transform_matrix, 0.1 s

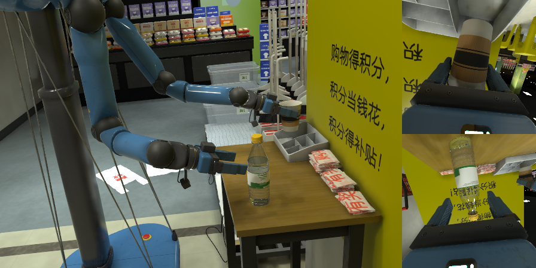R 476 -429 144, 93 19 -31, -20 98 0, 82. L 763 6 139, 94 -6 -34, 6 100 0, 78. Camera 359 -1382 596, 2 94 -35, 99 -6 -9
right matrix: -0.305 -0.201 0.931 0.476 -0.059 0.980 0.192 -0.429 -0.951 0.003 -0.310 0.144; gripper: 0.082
left matrix: -0.338 0.061 0.939 0.763 0.016 0.998 -0.059 0.006 -0.941 -0.005 -0.338 0.139; gripper: 0.078

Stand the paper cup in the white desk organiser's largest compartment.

right matrix: -0.305 -0.201 0.931 0.505 -0.061 0.980 0.191 -0.423 -0.950 0.002 -0.311 0.127
left matrix: -0.339 0.061 0.939 0.763 0.016 0.998 -0.059 0.005 -0.940 -0.005 -0.340 0.114; gripper: 0.077
